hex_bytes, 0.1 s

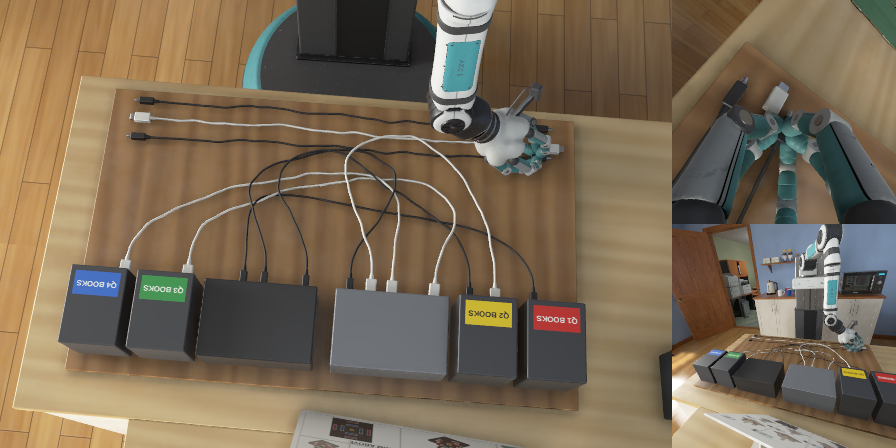R 370 1379 591, 71 70 -4, -28 23 -93, 10, tips 0 -14 144, 10 -4 143, 6 8 142, -5 15 145, -11 -8 144. Base. Camera 1412, 0 95 31, 100 0 0

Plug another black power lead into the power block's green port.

8057FB7FA800800800C308007E680181D7F180881481C8067E181F80C7CF7F780A800800800
